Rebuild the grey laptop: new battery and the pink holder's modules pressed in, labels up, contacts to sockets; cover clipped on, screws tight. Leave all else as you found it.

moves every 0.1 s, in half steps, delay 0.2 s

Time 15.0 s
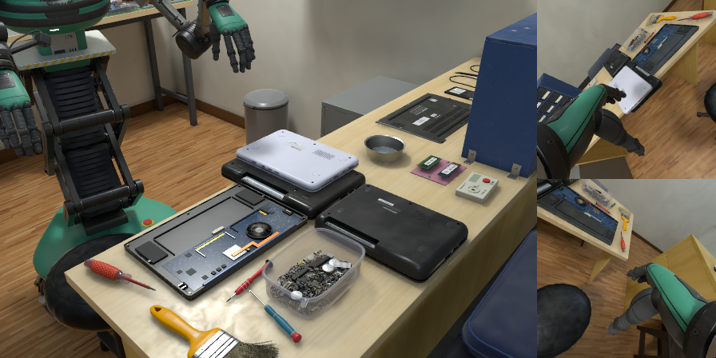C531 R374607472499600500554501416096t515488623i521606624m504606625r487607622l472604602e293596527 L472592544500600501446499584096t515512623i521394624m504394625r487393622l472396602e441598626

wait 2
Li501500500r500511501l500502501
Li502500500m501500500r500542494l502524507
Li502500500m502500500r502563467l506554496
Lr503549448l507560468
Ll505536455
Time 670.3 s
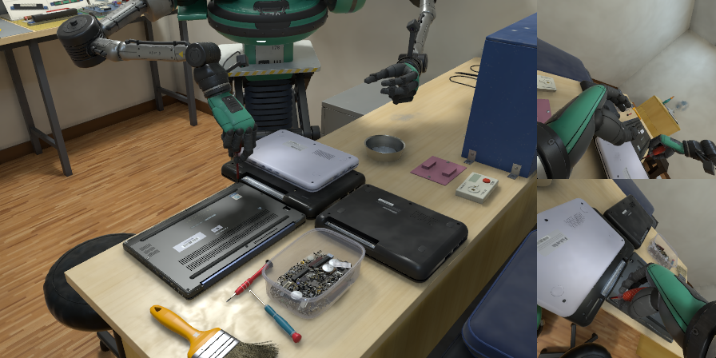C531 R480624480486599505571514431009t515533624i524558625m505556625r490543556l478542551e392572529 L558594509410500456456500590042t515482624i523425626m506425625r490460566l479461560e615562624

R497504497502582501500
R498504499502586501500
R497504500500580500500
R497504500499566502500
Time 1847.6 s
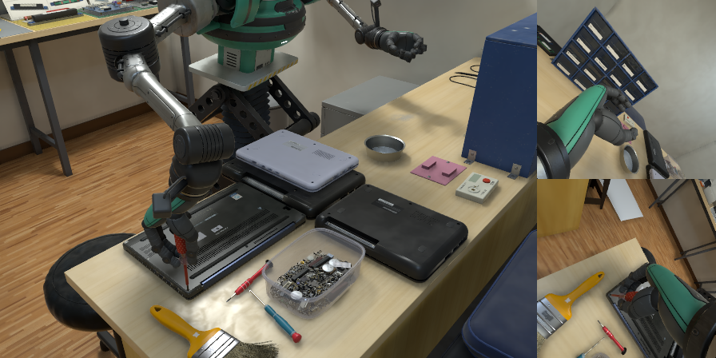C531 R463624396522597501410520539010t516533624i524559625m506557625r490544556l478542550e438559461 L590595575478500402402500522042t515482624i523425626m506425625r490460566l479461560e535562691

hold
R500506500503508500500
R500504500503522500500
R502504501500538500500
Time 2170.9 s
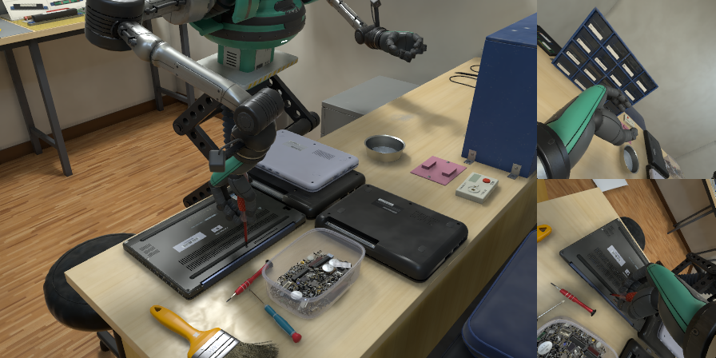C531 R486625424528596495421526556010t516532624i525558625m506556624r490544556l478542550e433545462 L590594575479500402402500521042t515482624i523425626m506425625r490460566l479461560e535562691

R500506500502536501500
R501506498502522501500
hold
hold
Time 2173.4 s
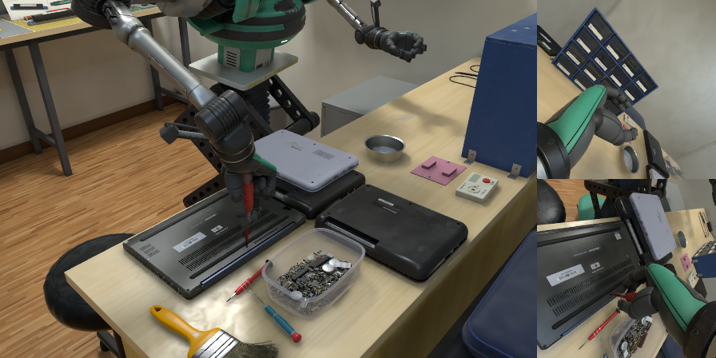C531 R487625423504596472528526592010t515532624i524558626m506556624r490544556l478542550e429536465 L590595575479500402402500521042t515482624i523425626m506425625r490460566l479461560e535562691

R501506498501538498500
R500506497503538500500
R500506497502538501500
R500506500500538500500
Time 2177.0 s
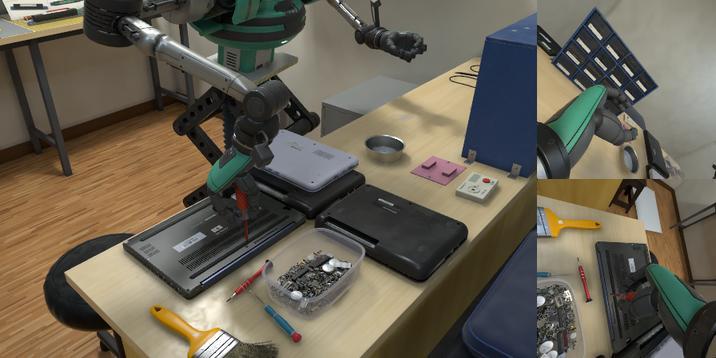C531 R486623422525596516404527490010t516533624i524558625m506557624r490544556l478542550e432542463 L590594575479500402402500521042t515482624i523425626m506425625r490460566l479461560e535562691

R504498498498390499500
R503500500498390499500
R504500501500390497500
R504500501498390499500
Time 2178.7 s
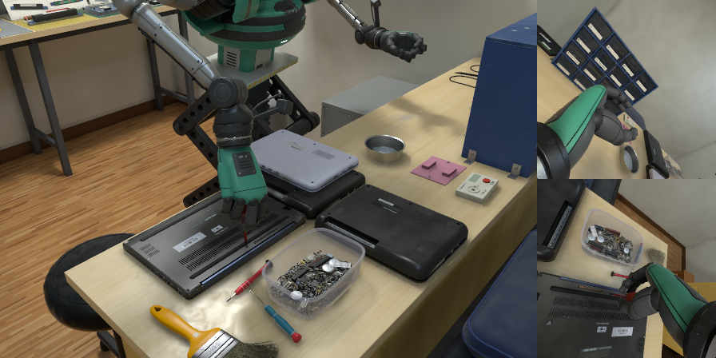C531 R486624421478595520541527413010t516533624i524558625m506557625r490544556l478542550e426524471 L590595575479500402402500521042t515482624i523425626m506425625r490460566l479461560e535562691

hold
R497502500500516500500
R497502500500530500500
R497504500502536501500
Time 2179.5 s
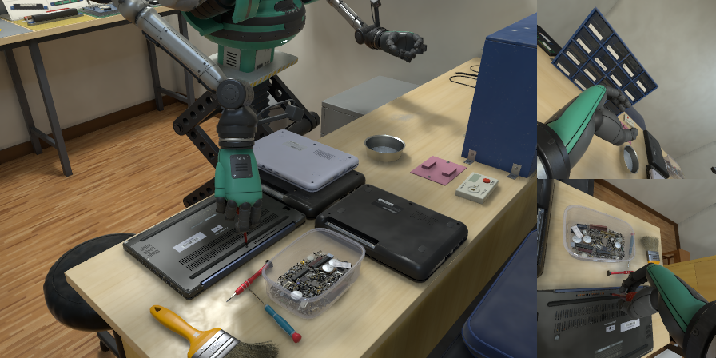C531 R486625421484595525516527405010t516533624i524558625m506557625r490544556l478542550e427525469 L590595575479500402402500521042t515482624i523425626m506425625r490460566l479461560e535562691

R497506500502538501500
R497506500502540501500
R496506502502540501500
R497506503500538500500
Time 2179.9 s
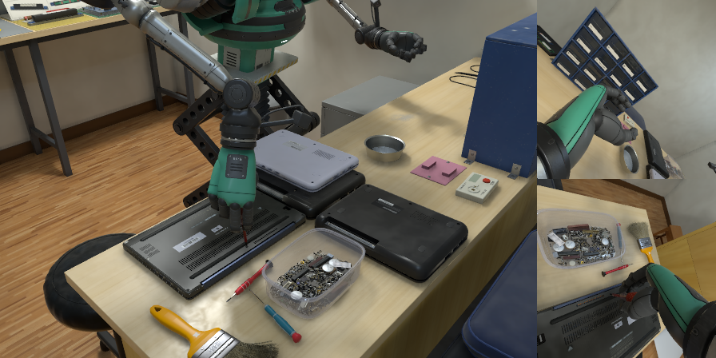C531 R485625421491596528489527404010t516533624i524558625m506556625r490544556l478542550e427527468 L590595575479500402402500521042t515482624i523425626m506425625r490460566l479461560e535562691

R497506503500538500500
R497506503502538501500
R499508502502536501500
R499508502502522501500
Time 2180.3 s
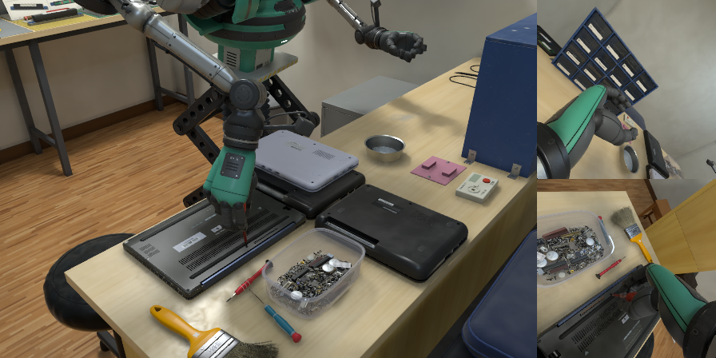C531 R485625422500596529463527411010t516533624i524558625m506557625r490544556l478542550e428530467 L590594575478500402402500522042t515482624i523425626m506425625r490460566l479461560e535562691

hold
hold
R500506503500516500500
R500506503500532500500
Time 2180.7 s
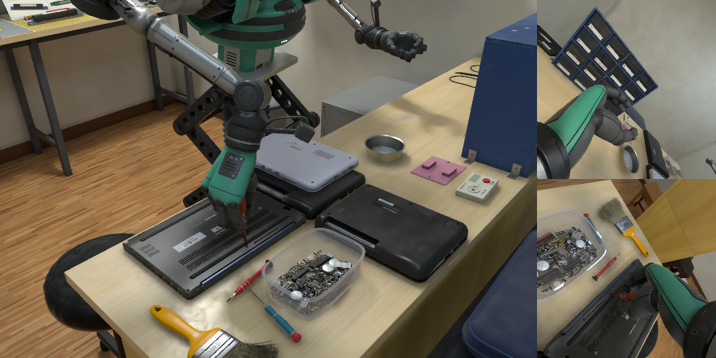C531 R485625422503596529452527417010t515533624i524558625m506556625r490544556l478542550e429532466 L590595575479500402402500521042t515482624i523425626m506425625r490460566l479461560e535562691

R497506503503538500500
R497506503503538500500
R500506503502538501500
R500506503502538501500
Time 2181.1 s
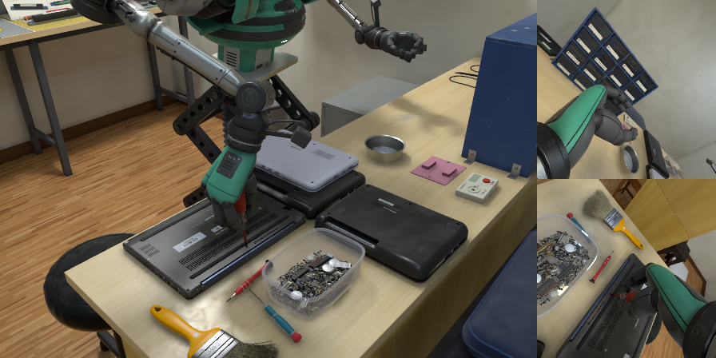C531 R485625422510595528435528429010t516533624i524558625m506556625r490544556l478542550e429534465 L590595575479500402402500521042t515482624i523425626m506425625r490460566l479461560e535562691

R499506504500538500500
R499506504500538500500
R500506503502538501500
R500506503503538500500
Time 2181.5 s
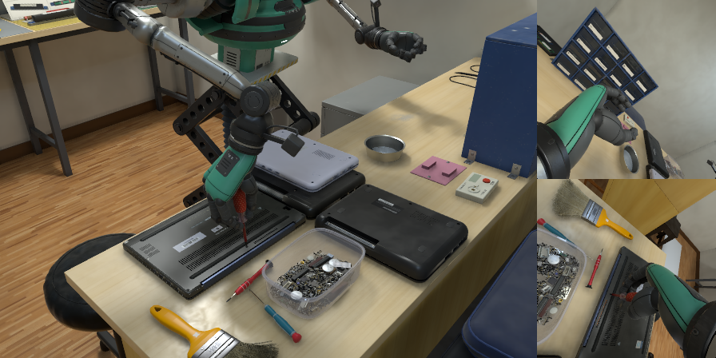C531 R485625423517596524418527449010t515533624i524558625m506556625r490544556l478542550e430537464 L590595575479500402402500521042t515482624i523425626m506425625r490460566l479461560e535562691

R502506504503538500500
R502506504500538500500
R502506504500538500500
R500506503502536501500
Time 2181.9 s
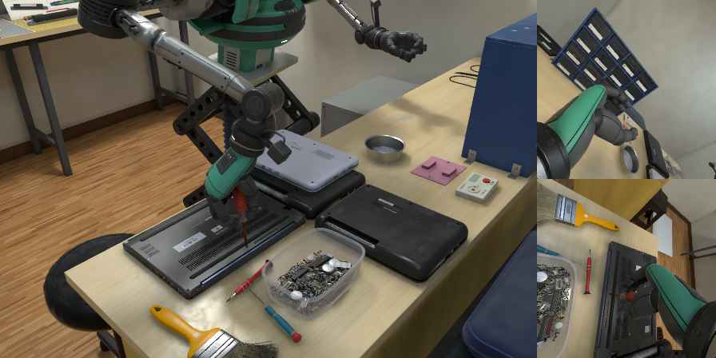C531 R485625423523595519408528474010t516533624i524558625m506557625r490544556l478542550e431540463 L590594575479500402402500521042t515482624i523425626m506425625r490460566l479461560e535562691

R500506503503524500500
hold
hold
R502506501500516500500
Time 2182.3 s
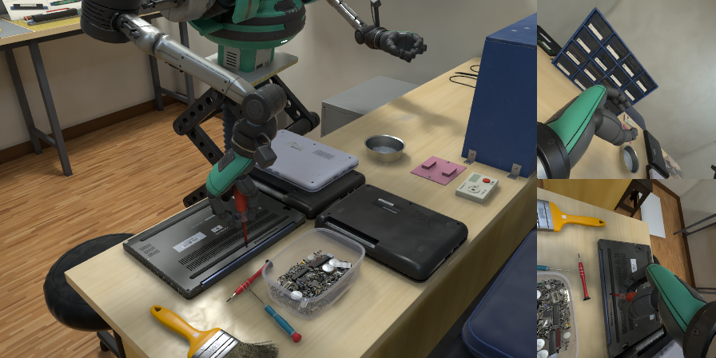C531 R485625424526595514404528493010t516533624i524558625m506556625r490544556l478542550e432542463 L590595575479500402402500521042t515482624i523425626m506425625r490460566l479461560e535562691

R500506503500530500500
R500504503502538501500
R502504501503538500500
R502504501501538498500
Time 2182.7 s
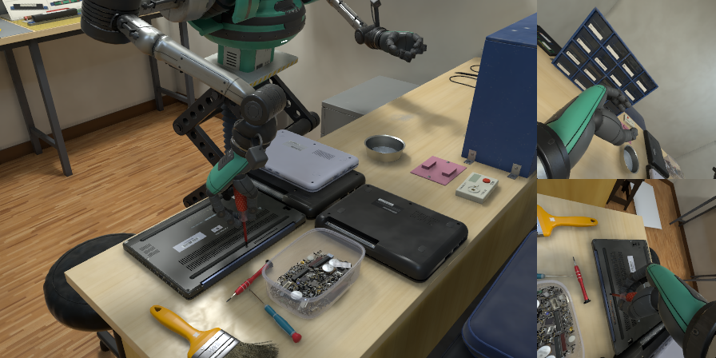C531 R485625424528596510404528507010t516533624i524558625m506556625r490544556l478542550e432542463 L590595575479500402402500521042t515482624i523425626m506425625r490460566l479461560e535562691

R500504503500538500500
R503504503500538500500
R503504503502538501500
R502504501503538500500
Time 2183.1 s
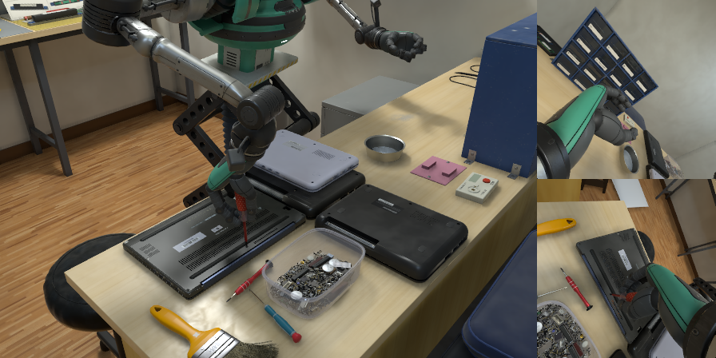C531 R485625424530595502410528533010t516532624i524558625m506556625r490544556l478542550e432543463 L590594575479500402402500521042t515482624i523425626m506425625r490460566l479461560e535562691

R502504501501538498500
R502504501500540500500
R502504501500540500500
R504504501500538500500
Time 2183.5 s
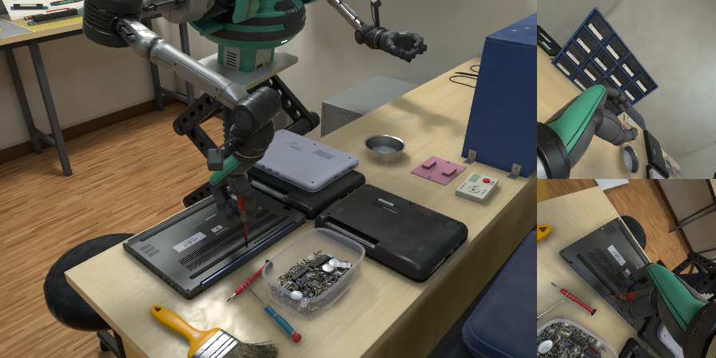C531 R486625424529595494422528556010t515533624i524558625m506556625r490544556l478542550e432543462 L590594575479500402402500521042t515482624i523425626m506425625r490460566l479461560e535562691

R503504500500536500500
R503504500501522498500
hold
R500504500500502500500
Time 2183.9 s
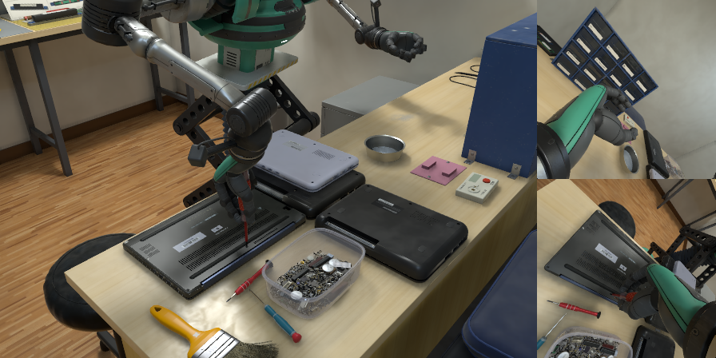C531 R486625424526595486439528574010t516533624i524558625m506557625r490544556l478542550e432543463 L590594575479500402402500521042t515482624i523425626m506425625r490460566l479461560e535562691

hold
hold
R501504498503516500500
R503506500503530500500
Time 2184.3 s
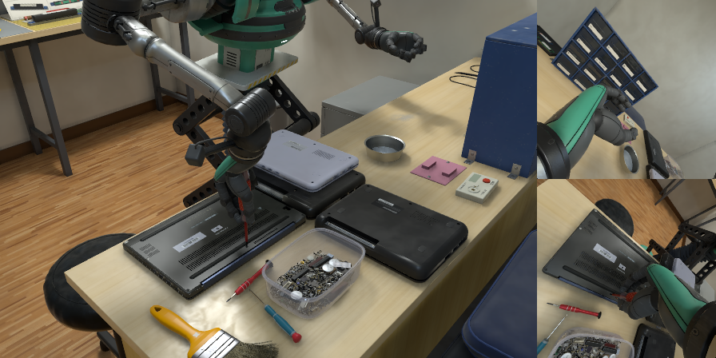C531 R486625424526595485440528575010t516533624i524558625m506557625r490544556l478542550e432542463 L590595575479500402402500521042t515482624i523425626m506425625r490460566l479461560e535562691

R503506500500538500500
R502506501500538500500
R503506500500538500500
R503506500502538501500
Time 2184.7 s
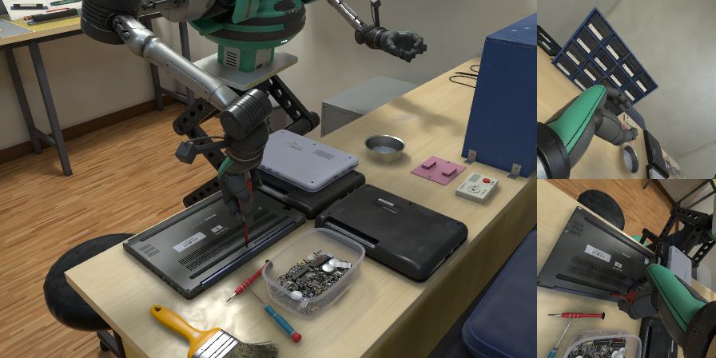C531 R487625424523595481457528586010t515533624i524558625m506557625r490544556l478542550e432542463 L590594575479500402402500521042t515482624i523425626m506425625r490460566l479461560e535562691

R503506500503538500500
R503506500501538498500e495496503
R503506500500538500500
R503506500500538500500
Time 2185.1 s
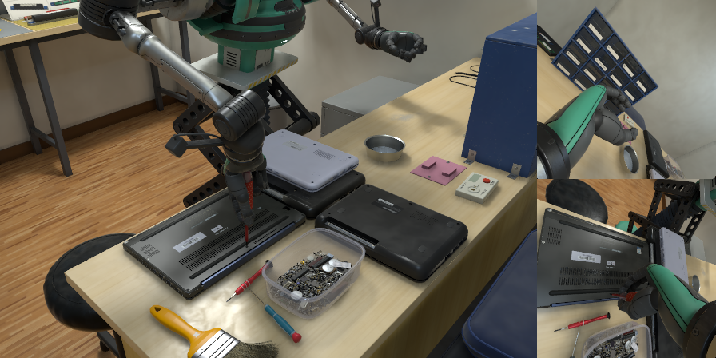C531 R487625424517596476482527595010t516533624i524558625m506556625r490544556l478542550e431540463 L590595575479500402402500521042t515482624i523425626m506425625r490460566l479461560e535562691

R501506498503538500500
R501506498503538500500
R501506498500540500500
R501506498500536500500t502516495m500495498
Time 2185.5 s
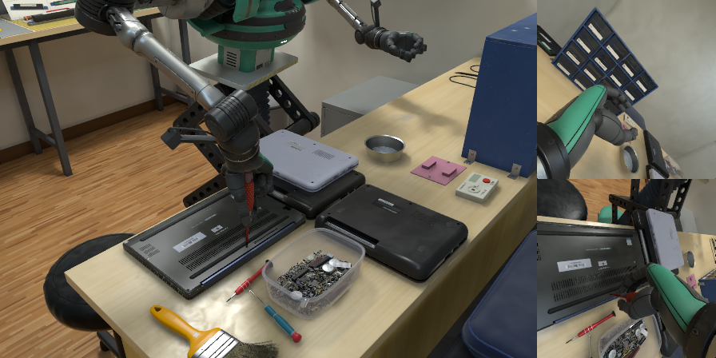C531 R487625424509596472508527596010t515533624i524558625m506556625r490544556l478542550e430538464 L590594575479500402402500521042t515482624i523425626m506425625r490460566l479461560e535562691

R500506500500522500500
hold
hold
R501506498503516500500
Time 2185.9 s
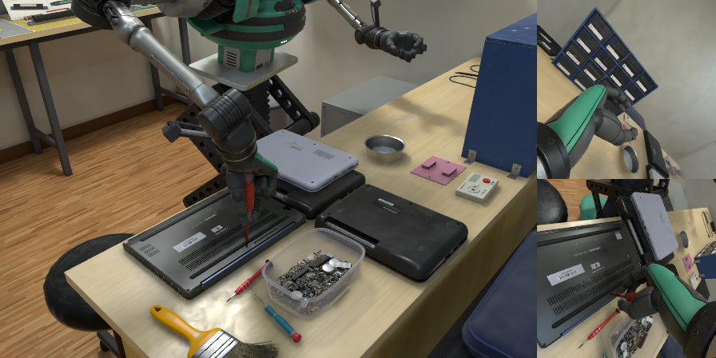C531 R487625424503595470528528592010t516532624i524558625m506556625r490544556l478542550e429536465 L590595575479500402402500521042t515482624i523425626m506425625r490460566l479461560e535562691

R501506498503532500500
R501506498502538501500
R501506498500538500500
R500506497500540500500
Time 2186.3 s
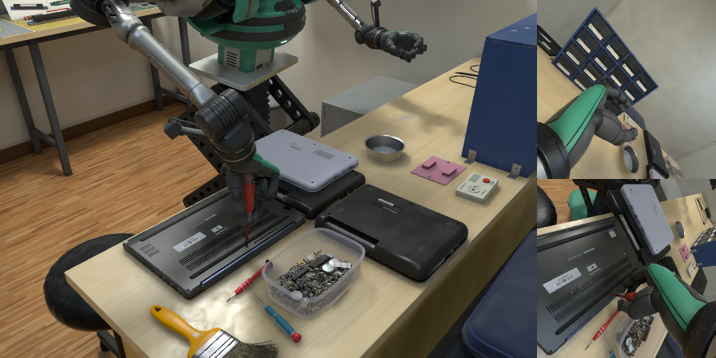C531 R488625423499596471541527587010t516532624i524558625m506556625r490544556l478542550e429535466 L590594575479500402402500521042t515482624i523425626m506425625r490460566l479461560e535562691

R500506497500540500500
R500506497502538501500
R500506497502538501500
R500506497501538498500e492494507
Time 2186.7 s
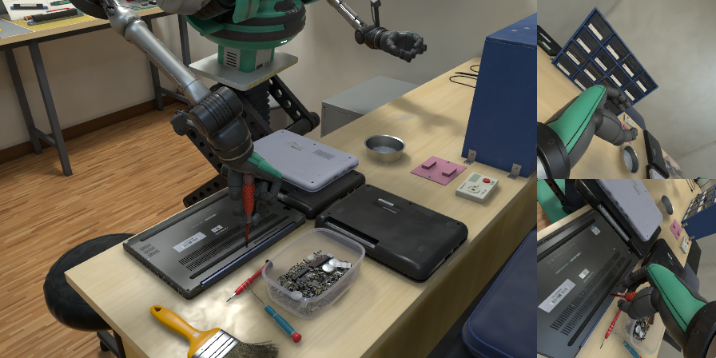C531 R488625423490595472563528572010t516532624i524558625m506556625r490544556l478542550e428532467 L590595575479500402402500521042t515482624i523425626m506425625r490460566l479461560e535562691

R498506499501538498500
R500506497500538500500
R500506497502540501500
R500506497502540501500
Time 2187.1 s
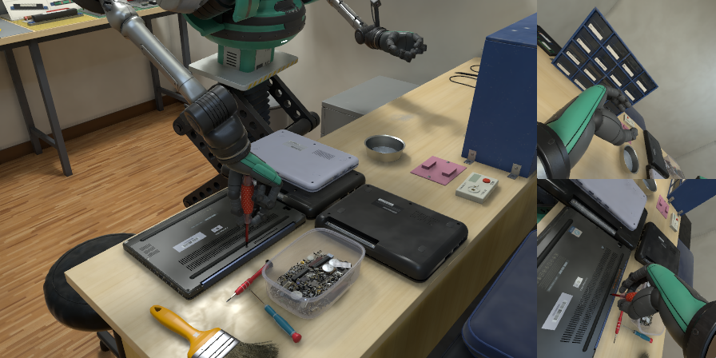C531 R488625422484596476581527552010t516532624i524558625m506556625r490544556l478542550e427530468 L590594575479500402402500521042t515482624i523425626m506425625r490460566l479461560e535562691

R498506499500536500500
R498506499500522500500
hold
hold
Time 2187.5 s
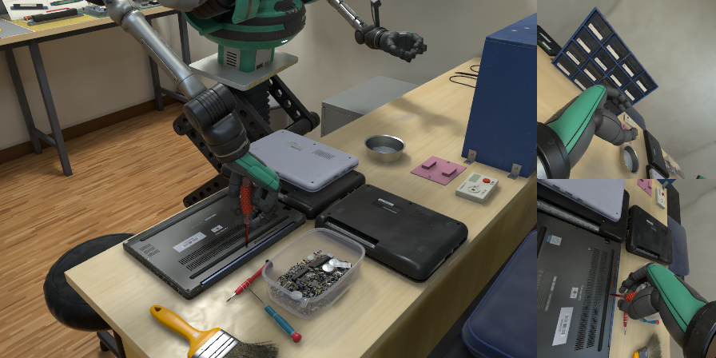C531 R488625422478595481591528529010t516532624i524558625m506556625r490544556l478542550e427526469 L590595575479500402402500521042t515482624i523425626m506425625r490460566l479461560e535562691

R497494500
R497482500500494500500
R497482500500456500500
R496492505500414500500
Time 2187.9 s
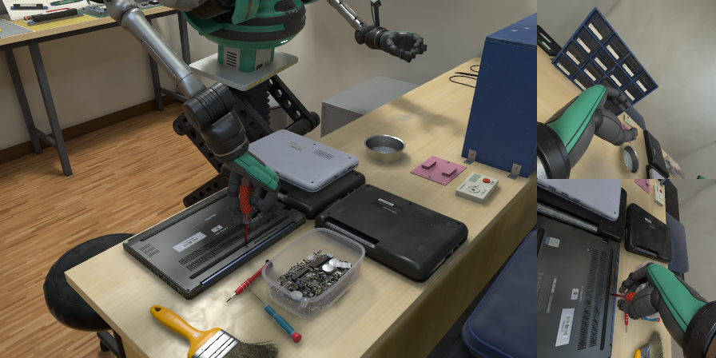C531 R487624422477595481592528529010t516532624i524558625m506556625r490544556l478542550e427525469 L590595575478500402402500522042t515482624i523425626m506425625r490460566l479461560e535562691

R496498505500394500500
R496500502498390499500
R496500499498388499500
R493500499500388500500
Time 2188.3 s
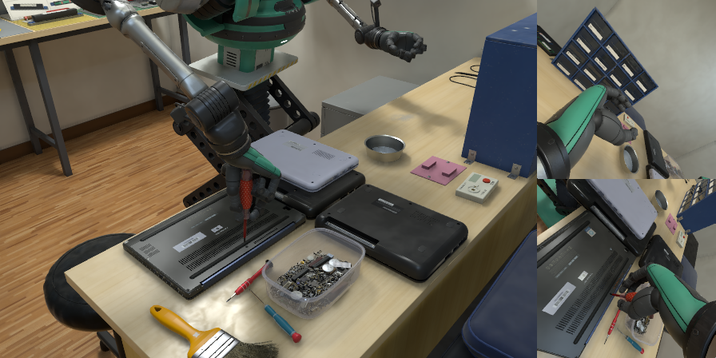C531 R487622423492596471559528576010t516532624i524558625m506556625r490544556l478542550e427530468 L590594575479500402402500521042t515482624i523425626m506425625r490460566l479461560e535562691

R493500499499390502500
R493500497499390502500
R493500497499388502500
R494500495499388502500
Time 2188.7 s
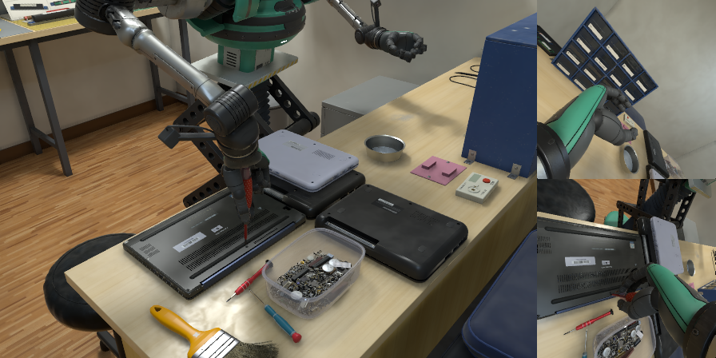C531 R487623423516595475486528595010t516532624i524558625m506556625r490544556l478542550e430538464 L590594575479500402402500521042t515482624i523425626m506425625r490460566l479461560e535562691

R495500496499390502500
R497500495499390502500
R498500493499390502500
R498498493497390500500
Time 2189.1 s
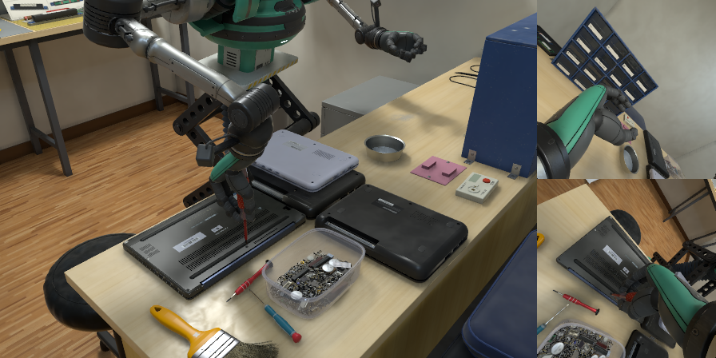C531 R486623423529595495422527556010t516532624i524558625m506556625r490544556l478542550e432544462 L590594575479500402402500521042t515482624i523425626m506425625r490460566l479461560e535562691

R499498494497390500500
R499500494499388502500
R501500496500388500500e486472511
R503500497498390499500
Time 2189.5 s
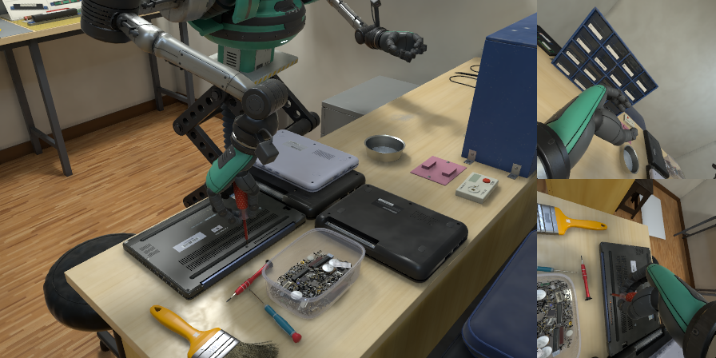C531 R486623422524595517406527482010t516532624i524558625m506556625r490544556l478542550e432541463 L590594575479500402402500521042t515482624i523425626m506425625r490460566l479461560e535562691

R505498497498390499500
R504498498498390499500
R504500501498390499500
R506500502498390499500
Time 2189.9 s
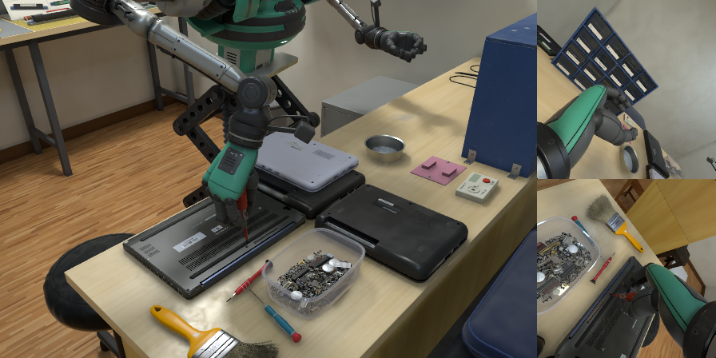C531 R485623421504595530449528419010t516532624i524558625m506556625r490544556l478542550e429534466 L590594575478500402402500522042t515482624i523425626m506425625r490460566l479461560e535562691

R506500502498390499500
R504500501498398499500
R502500501498436499500
R500498500498476499500
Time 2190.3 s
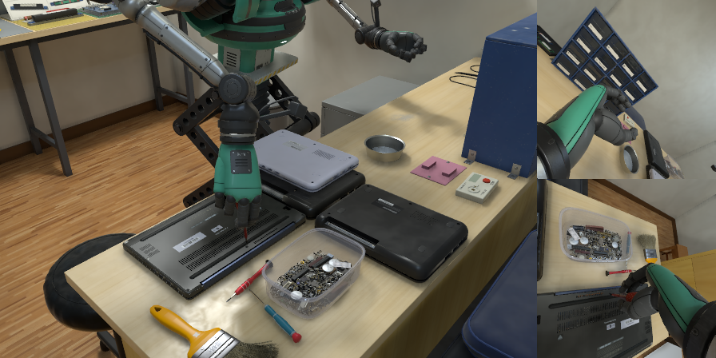C531 R486623421481595524523528407010t516532624i524558625m506556625r490544556l478542550e426525470 L590594575479500402402500521042t515482624i523425626m506425625r490460566l479461560e535562691

hold
hold
R502504501
R503510500t500516495
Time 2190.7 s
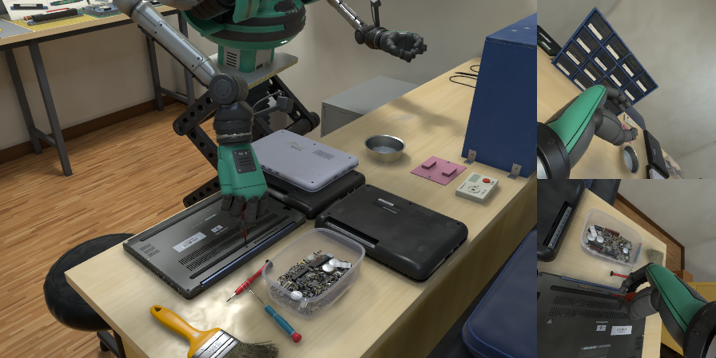C531 R486623421477595519541527413010t516532624i524558625m506556625r490544556l478542550e426523471 L590595575479500402402500521042t515482624i523425626m506425625r490460566l479461560e535562691

R501512498
R501508498
hold
hold
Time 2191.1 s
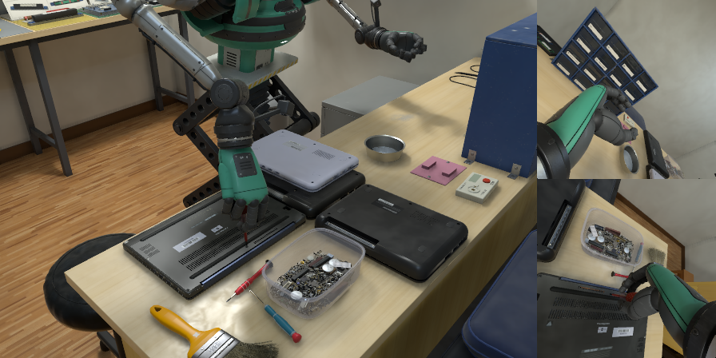C531 R486625421477595519540527413010t516532624i524558625m506556625r490544556l478542550e426524471 L590595575479500402402500521042t515482624i523425626m506425625r490460566l479461560e535562691

R499502502500516500500
R497502500501530498500
R494504501501536498500
R494504501502538501500
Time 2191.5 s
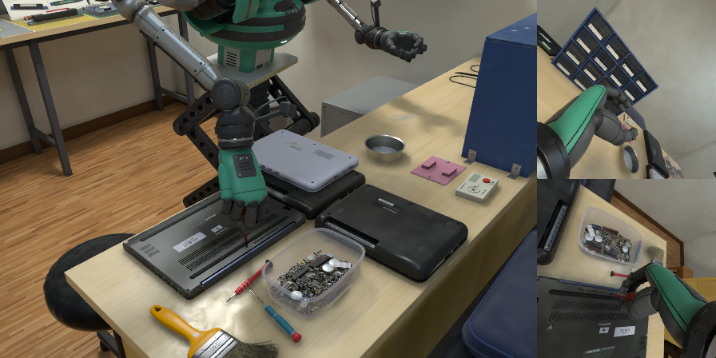C531 R486625421479596521534527410010t516532624i524558625m506556625r490544556l478542550e426525470 L590594575479500402402500521042t515482624i523425626m506425625r490460566l479461560e535562691

R496504502502538501500
R497506500502538501500
R497506500502538501500
R496506502502538501500e501522493
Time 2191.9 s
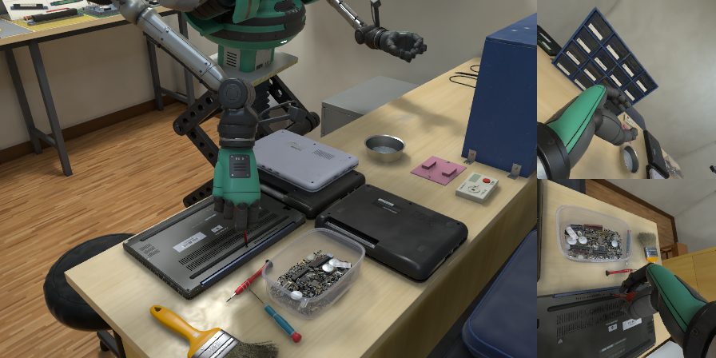C531 R485625421486596526509527404010t516532624i524558625m506556625r490544556l478542550e427526469 L590595575479500402402500521042t515482624i523425626m506425625r490460566l479461560e535562691

R496506502502538501500
R496506502502538501500
R497506503502540501500
R497506503502540501500
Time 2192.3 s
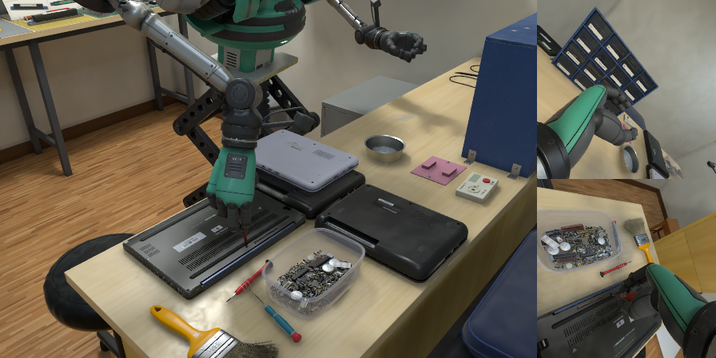C531 R485625422493595529482528406010t516532624i524558625m506556625r490544556l478542550e427529468 L590595575478500402402500522042t515482624i523425626m506425625r490460566l479461560e535562691

R497506503500538500500
R499506502500534500500
R499506502502522501500
hold
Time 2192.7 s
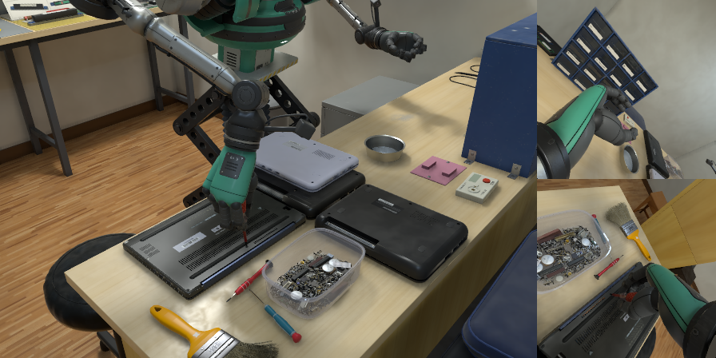C531 R485625422502596529457527414010t516532624i524558625m506556625r490544556l478542550e428532467 L590595575478500402402500522042t515482624i523425626m506425625r490460566l479461560e535562691

hold
R499506502500516500500
R497506503500532500500
R497506503502538501500
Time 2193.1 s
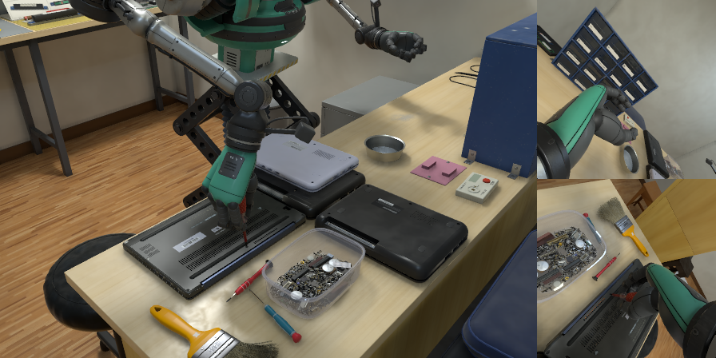C531 R485625422504596529450527418010t516532624i524558625m506556625r490544556l478542550e428533466 L590595575479500402402500521042t515482624i523425626m506425625r490460566l479461560e535562691

R499506502502538501500
R500506503502538501500
R500506503502538501500
R499506502500538500500
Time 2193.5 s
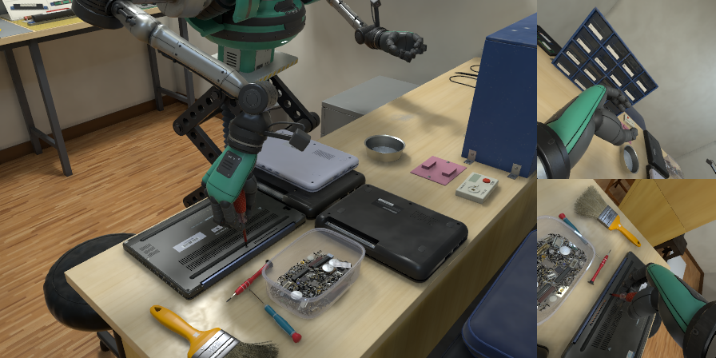C531 R485625422511596527430527434010t515532624i524558625m506556625r490544556l478542550e429536465 L590595575479500402402500521042t515482624i523425626m506425625r490460566l479461560e535562691

R499506504501538498500
R499506504503538500500
R500506503502538501500
R500506503502538501500
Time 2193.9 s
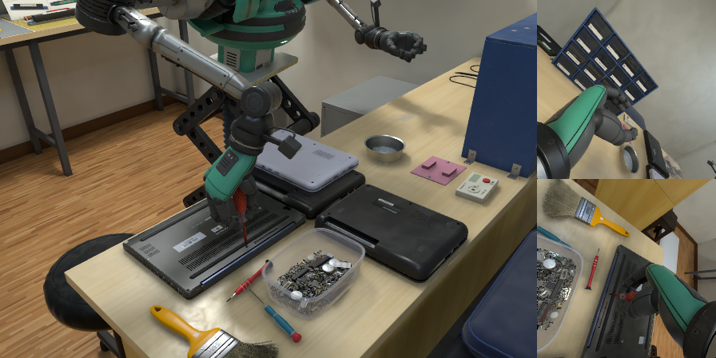C531 R485625423519595523415528456010t516532624i524558625m506556625r490544556l478542550e430538464 L590595575479500402402500521042t515482624i523425626m506425625r490460566l479461560e535562691

R500506503500538500500
R500506503500538500500
R500506503502536501500
R500506503503522500500
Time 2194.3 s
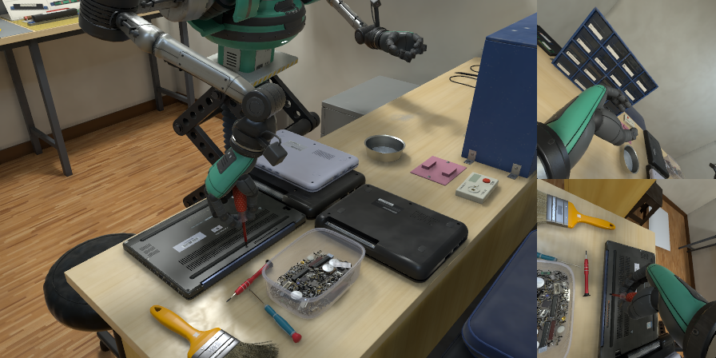C531 R485625423524596517406527481010t515532624i524558625m506556625r490544556l478542550e431541463 L590595575479500402402500521042t515482624i523425626m506425625r490460566l479461560e535562691

hold
R500506500500502500500
hold
hold
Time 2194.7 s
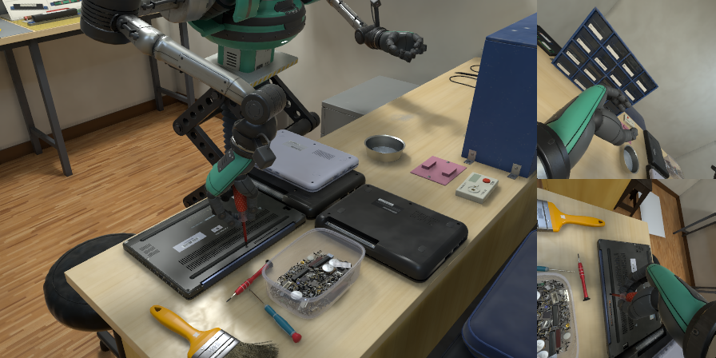C531 R485625424526595514404527493010t516532624i524558625m506556625r490544556l478542550e431542463 L590594575479500402402500521042t515482624i523425626m506425625r490460566l479461560e535562691

R500506500502516501500
R500506503502530501500
R500506503500536500500
R500504503501538498500
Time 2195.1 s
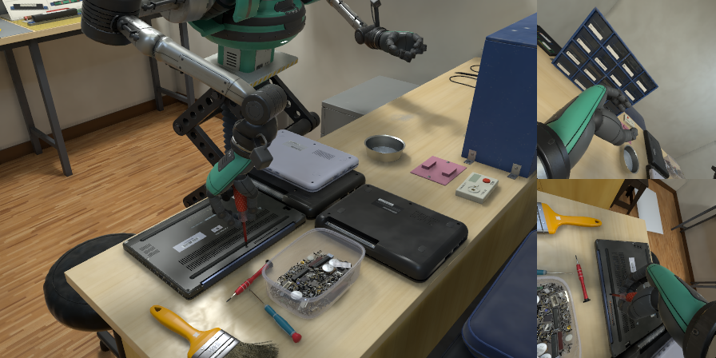C531 R485625424527596512404527501010t515532624i524558625m506556625r490544556l478542550e432543463 L590595575479500402402500521042t515482624i523425626m506425625r490460566l479461560e535562691

R500504503503538500500
R502504501502538501500
R503504503502538501500
R503504503500538500500
